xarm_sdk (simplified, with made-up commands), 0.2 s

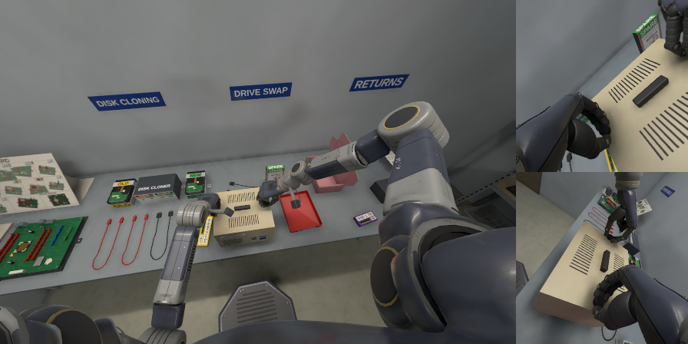R 450 -116 997, 1 0 -100, 21 98 0, 12, tips 15 34 124, 25 61 126, 6 60 125, -10 43 56, -22 42 51. L 454 107 996, -1 0 -100, -99 16 1, 12, tips 14 -33 124, 23 -61 125, 5 -59 125, -10 -42 56, -22 -42 51. Base. Head -10 52. Camera 109 -13 1677, 60 -11 -79, -17 -98 0
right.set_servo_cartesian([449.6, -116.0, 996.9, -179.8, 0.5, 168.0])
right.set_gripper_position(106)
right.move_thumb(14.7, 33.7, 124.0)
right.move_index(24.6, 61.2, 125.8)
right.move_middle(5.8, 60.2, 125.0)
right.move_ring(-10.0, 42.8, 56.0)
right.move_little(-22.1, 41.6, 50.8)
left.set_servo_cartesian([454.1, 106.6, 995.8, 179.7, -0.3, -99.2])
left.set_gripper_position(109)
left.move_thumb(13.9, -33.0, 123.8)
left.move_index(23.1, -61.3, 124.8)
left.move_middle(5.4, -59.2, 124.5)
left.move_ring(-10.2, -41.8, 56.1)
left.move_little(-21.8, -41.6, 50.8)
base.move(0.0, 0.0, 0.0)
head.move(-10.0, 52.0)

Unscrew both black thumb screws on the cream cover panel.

right.set_servo_cartesian([448.7, -114.6, 997.3, -180.4, 0.0, 188.0])
right.set_gripper_position(3)
right.move_thumb(17.3, 48.5, 118.8)
right.move_index(21.9, 50.7, 122.2)
right.move_middle(5.5, 54.1, 121.8)
right.move_ring(-10.2, 43.0, 55.9)
right.move_little(-21.8, 41.6, 50.7)
left.set_servo_cartesian([452.6, 103.0, 995.3, 179.7, 0.2, -78.7])
left.set_gripper_position(4)
left.move_thumb(18.3, -48.6, 118.8)
left.move_index(22.0, -54.1, 122.5)
left.move_middle(5.4, -52.7, 121.7)
left.move_ring(-10.5, -42.0, 56.0)
left.move_little(-21.4, -41.6, 50.7)
head.move(-9.9, 52.0)
